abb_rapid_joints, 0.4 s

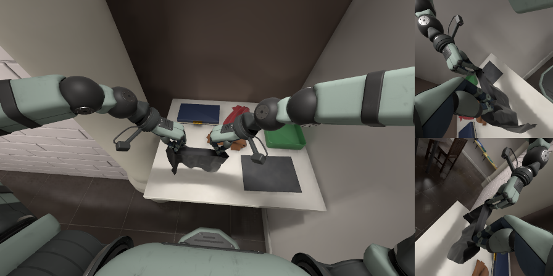R joints 151 18 32 126 -3 -16 -59, 381 -11 251, -1 1 -100, 22 98 1, 0, tips 12 38 104, 21 39 105, 5 43 106, -9 36 47. L joints 138 54 53 127 36 -28 -87, 380 123 253, 0 0 -100, -12 99 0, 0, tips 10 -32 105, 20 -38 104, 6 -41 106, -8 -36 47. Torso joints 789. Base. Head 5 54. Camera 126 7 672, 58 5 -81, 8 -100 0
T_ROB_R: MoveAbsJ [150.6,18.0,32.4,125.7,-2.5,-15.7,-58.6], vmax, fine, tool0;
T_ROB_R: g_MoveTo 0.0;
T_ROB_R: Set_thumb [11.9,38.0,104.2];
T_ROB_R: Set_index [21.1,39.0,104.6];
T_ROB_R: Set_middle [5.0,42.6,105.7];
T_ROB_R: Set_ring [-8.6,35.8,47.1];
T_ROB_L: MoveAbsJ [138.2,53.8,53.0,127.1,36.0,-27.9,-87.5], vmax, fine, tool0;
T_ROB_L: g_MoveTo 0.0;
T_ROB_L: Set_thumb [10.3,-32.4,105.0];
T_ROB_L: Set_index [20.0,-37.6,104.0];
T_ROB_L: Set_middle [5.7,-41.5,105.7];
T_ROB_L: Set_ring [-8.3,-35.8,46.7];
Set_torso [788.5];
Set_base [0.0,0.0,0.0];
Set_head [4.6,54.4];

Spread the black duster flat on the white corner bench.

T_ROB_R: MoveAbsJ [149.4,16.6,33.0,131.5,-2.7,-8.2,-58.4], vmax, fine, tool0;
T_ROB_R: Set_thumb [16.8,68.2,86.4];
T_ROB_R: Set_index [13.5,24.6,96.7];
T_ROB_R: Set_middle [3.1,26.4,96.1];
T_ROB_R: Set_ring [-8.5,35.1,47.3];
T_ROB_L: MoveAbsJ [137.8,57.4,50.8,133.1,35.9,-24.3,-89.9], vmax, fine, tool0;
T_ROB_L: Set_thumb [17.2,-66.9,85.8];
T_ROB_L: Set_index [13.9,-24.0,96.2];
T_ROB_L: Set_middle [2.7,-24.9,95.1];
T_ROB_L: Set_ring [-8.3,-35.7,47.0];
Set_base [0.0,0.2,0.0];
